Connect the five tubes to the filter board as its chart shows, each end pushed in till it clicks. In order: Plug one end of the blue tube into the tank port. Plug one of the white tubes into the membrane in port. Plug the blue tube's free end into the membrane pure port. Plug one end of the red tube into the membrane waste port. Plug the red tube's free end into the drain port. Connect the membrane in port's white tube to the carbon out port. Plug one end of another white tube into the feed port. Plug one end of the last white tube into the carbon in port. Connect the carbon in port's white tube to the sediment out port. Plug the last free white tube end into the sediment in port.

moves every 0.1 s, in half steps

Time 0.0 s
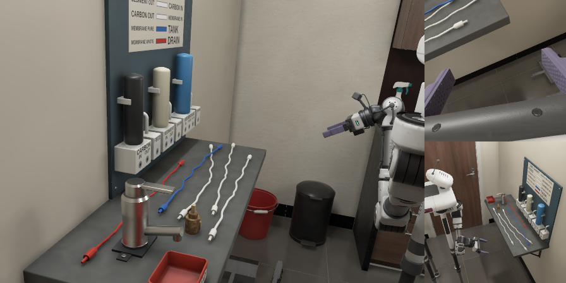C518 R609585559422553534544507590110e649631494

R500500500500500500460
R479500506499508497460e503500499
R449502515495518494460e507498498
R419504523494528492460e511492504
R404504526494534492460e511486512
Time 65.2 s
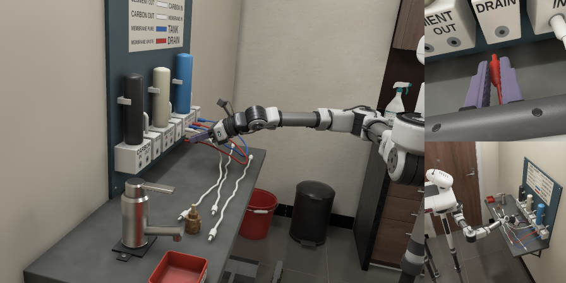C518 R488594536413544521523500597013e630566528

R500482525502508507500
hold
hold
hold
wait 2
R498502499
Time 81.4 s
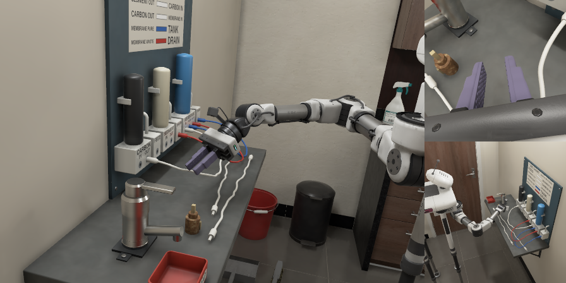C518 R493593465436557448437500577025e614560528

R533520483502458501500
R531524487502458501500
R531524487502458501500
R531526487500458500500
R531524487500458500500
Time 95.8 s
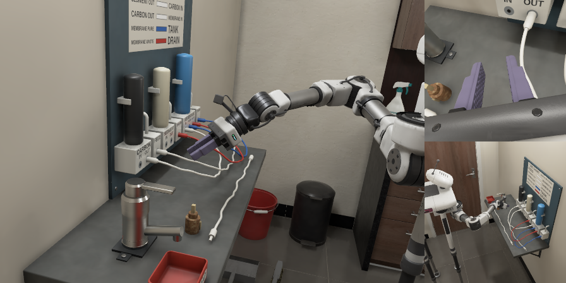C518 R491584468422557475469500595028e616541525

R526502433500460500500
R526500433500460500500
R528500433500460500500
R528502433500460500500
R527506435500458500500
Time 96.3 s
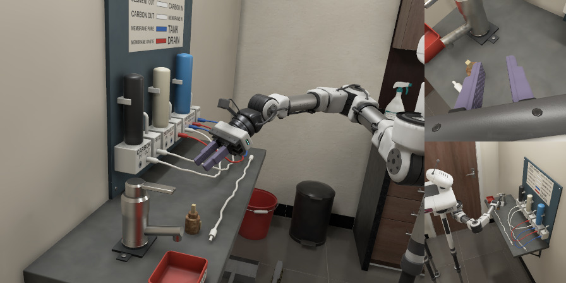C518 R498584451435557450439500579028e614550527

R526512439500458500500
R525520441500460500500
R523528447500460500500
R522540452500460500500
R520554458500460500500
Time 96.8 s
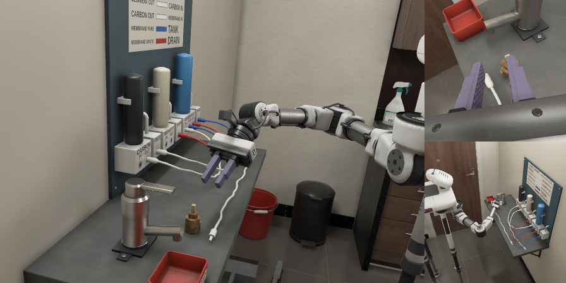C518 R504588438454557432417500556028e605567527

R518568464500462500500
R515570471502464501500
R513562479502472501500
R508542488500482500500
R504520493
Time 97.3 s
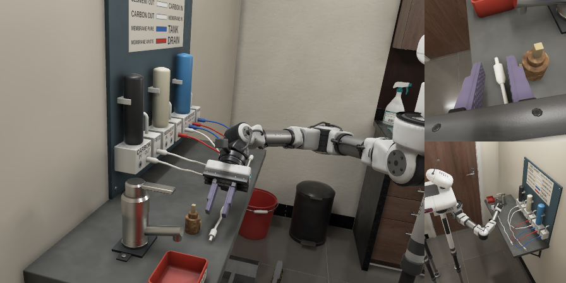C518 R509605430477557421404500528028e598582524

R501504498500498500500
hold
hold
hold
R497520495500496500495
R495540488500494500500
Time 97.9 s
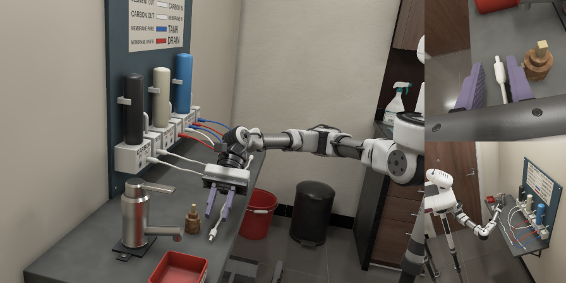C518 R508608429479557421403500525028e597583524

R496550486
R497542491500498500500
R499528497
R498514499
hold
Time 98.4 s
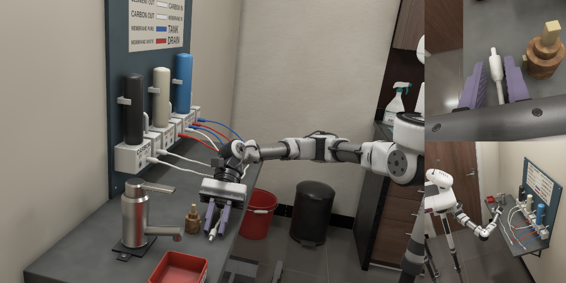C518 R508615427480557420403500524023e596588522

hold
R500500500500500500477
hold
hold
hold
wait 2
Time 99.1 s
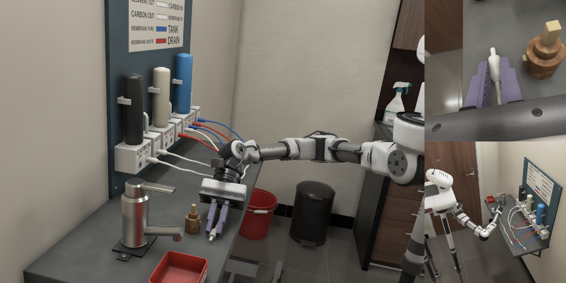C518 R508615427480557420403500524013e596588522

hold
hold
R498464506500512500500
R496426511500524500500
R493406517500534500500
R490410520500538500500
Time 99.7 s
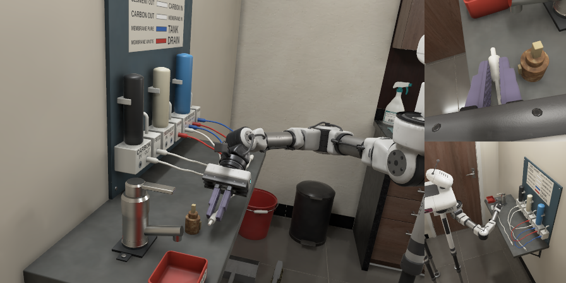C518 R507604429469557424407500538012e599579525

R482426524500540500500
R476446528500540500500
R471466531498540499500
R466478533498542499500
R464486533500542500500
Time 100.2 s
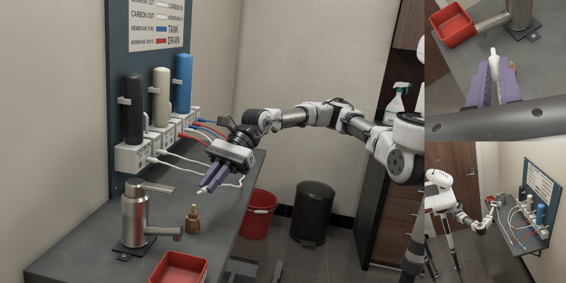C518 R500591437445557439426500568012e605558527

R464488535500540500500
R466490535500540500500
R467492538500542500500e495458490
R467492538500542500500
R466490540497542501500
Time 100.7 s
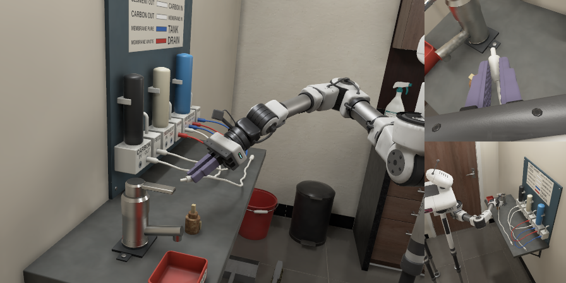C518 R492589446427557463454500589012e604543524

R466490540497542501500
R468490540499542502500
R468490540500542500500
R468490540500542500500
R469492538500542500500
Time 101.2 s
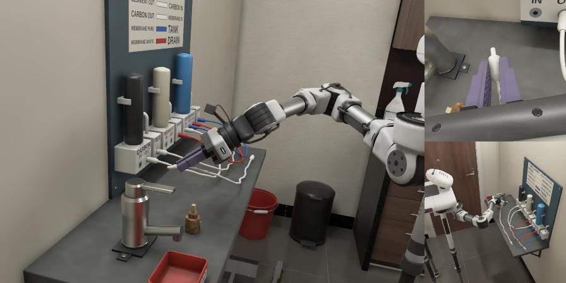C518 R484586455419557487485500599012e597548523

R467498538500540500500
R458512539500540500500
R452524539500538500500
R452534533500530500500e444512478
R459534525500522500500
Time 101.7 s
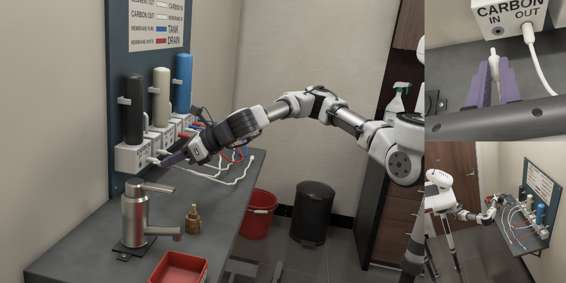C518 R472590465419556517521500598012e583550519

R475522513500512500500
hold
R500502500
hold
hold
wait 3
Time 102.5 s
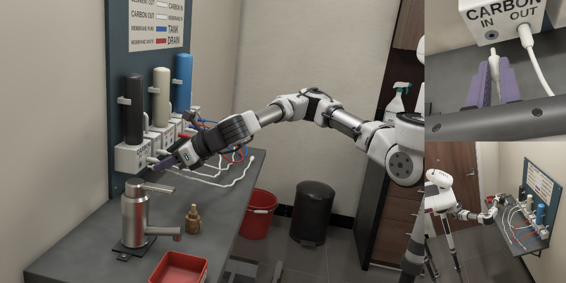C518 R469593466420556522526500597012e580551517

R486498506
R474496510
R474498510
R484500505
R491502503
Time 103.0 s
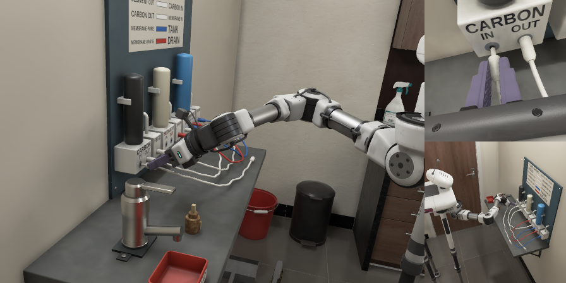C518 R465592468420556522526500597012e578552516

R491502501
R489502503
R488500505
R486500506
R481500508
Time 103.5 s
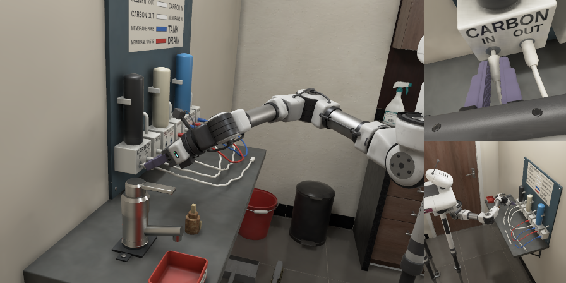C518 R463592469421557521526500597013e577552516

R477500512501502503500
R475502513
R472502514
R467502517
R465504518
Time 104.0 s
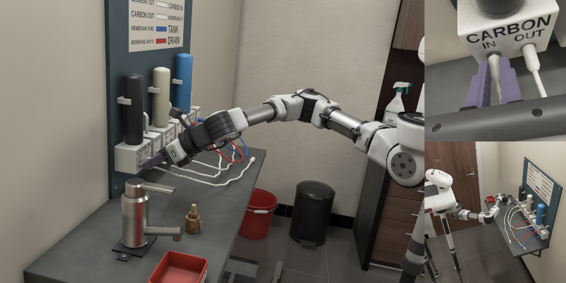C518 R461592469421558521526500597013e576552515

R467504519502502507500
hold
R477502514
R487502508501502504500e500498500
R497500501501500503500
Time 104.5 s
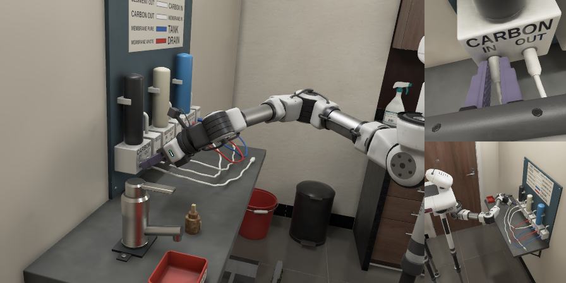C518 R460592469421557521526500597013e575552515

R500500500
hold
hold
R502498501
R506498500
R507498498
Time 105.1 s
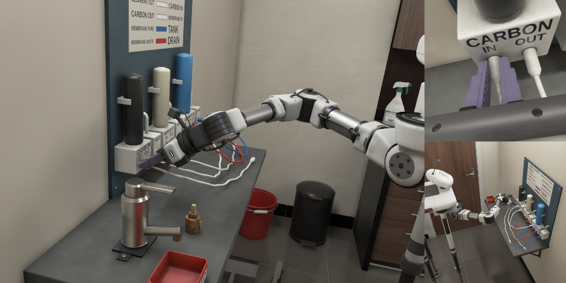C518 R460592469420557521526500597013e576552515

hold
hold
R507498498500500500512
hold
hold
hold
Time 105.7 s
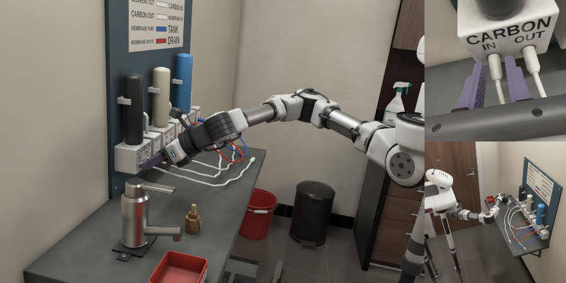C518 R461592469420556521526500597025e576552515

hold
R500502500
R517490499500504500500
R545468496500508500500
R573454507500516500500
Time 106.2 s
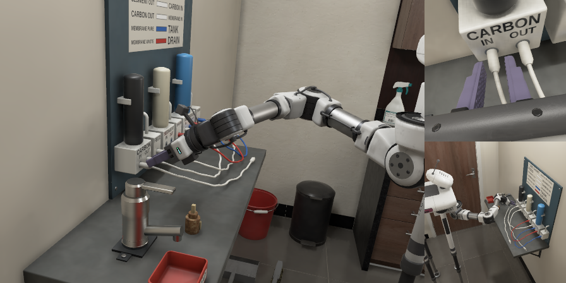C518 R467588469421556524529500596025e578550516

R590458529500526500500e548462515
R593474557500534500519e555466518
R590488579500538500500
R587498591499540497500
R585502594499542497500
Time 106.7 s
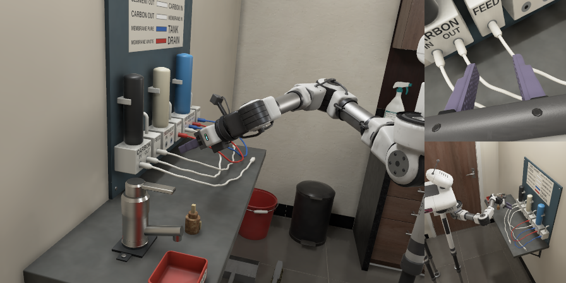C518 R489583486432557546556500583044e592544521

R585502594501542498500
R586502592500542500500e563488514
R588502593500542500500
R588502593501542498500
R588502591499540497500
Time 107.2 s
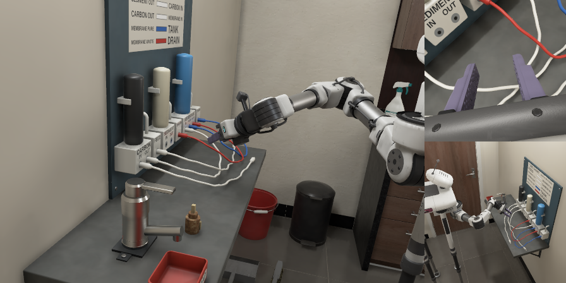C518 R511584509453557567582500558044e608542525

R587502591499540497500
R587502589500540500500
R587502589500540500500
R588504587500542500500e558494497
R586512586500542500500
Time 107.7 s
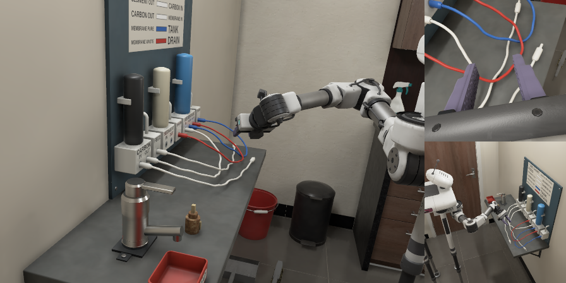C518 R533584532479557579597501526044e624542526

R579530580501540498500
R572554571501536498500e528494496
R556568556500530500500e511496497
R538564537500522500500e506506502
R521548519498514499500
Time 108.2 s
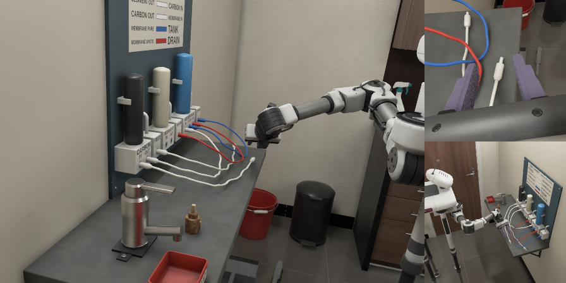C518 R547598547500557582600500500044e631543526

R508524507
hold
hold
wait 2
R496518511500502500483
R492536525500506500500
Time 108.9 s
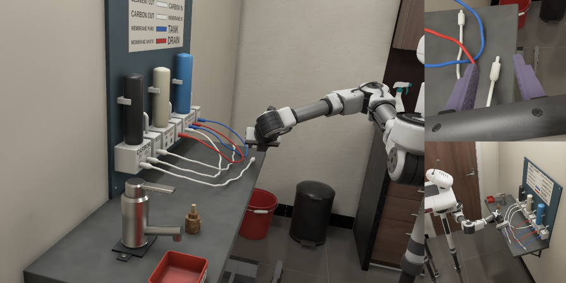C518 R548600547502557582600500498044e630545526

R488550532500508500500
R489550528500506500500e473512504
R492550518500504500500e477494501
R497542510e481496500
R499530504
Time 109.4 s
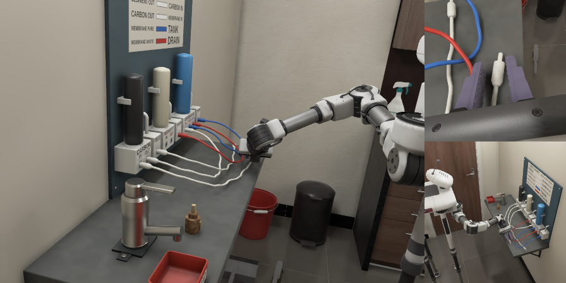C518 R546613554506557582600500493027e624548527

R500516500
hold
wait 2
R500500500500500500473
hold
hold
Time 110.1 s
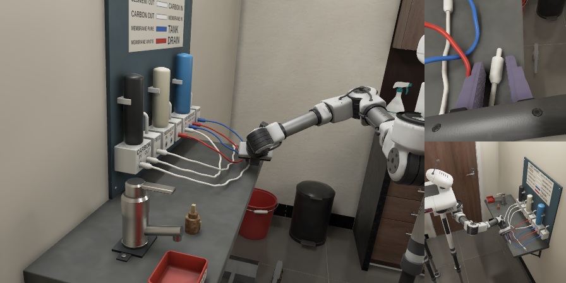C518 R545615554506557582600500493027e624549527

hold
hold
hold
hold
hold
R496464492500488500500
